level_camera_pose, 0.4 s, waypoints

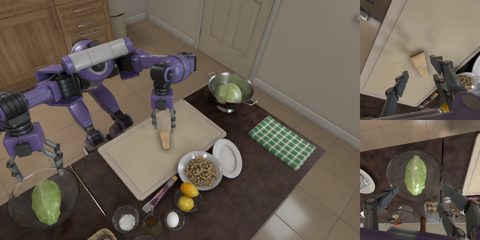R -405 735 420, 11 96 -26, 92 0 38, 108. L -19 838 736, 7 97 -23, 100 -7 2, 64. Camera 1714, 5 74 68, 100 -6 0
R399684355511596474592500538108 L495710434507597477600493502064

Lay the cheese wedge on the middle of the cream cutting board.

L494693438507597477600493502064
